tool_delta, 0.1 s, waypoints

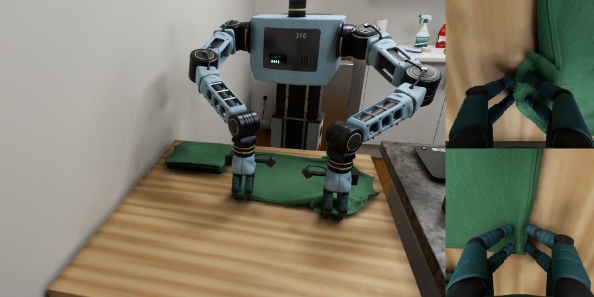R 52 560 875, 0 100 1, -19 1 -98, 17, tips 19 -18 130, 19 16 130, -19 16 130, -19 -16 130. L 290 560 777, 0 100 1, 22 -1 98, 17, tips 18 17 130, 19 -16 130, -19 -16 130, -19 17 130. Base. Camera 1425, -1 43 90, 100 2 0

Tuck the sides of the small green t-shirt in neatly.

R499499503500500502483t500519492i500474487m500474487r500526487 L500502504501500498483t500481493i500525488m500526488r500473488 B500500500
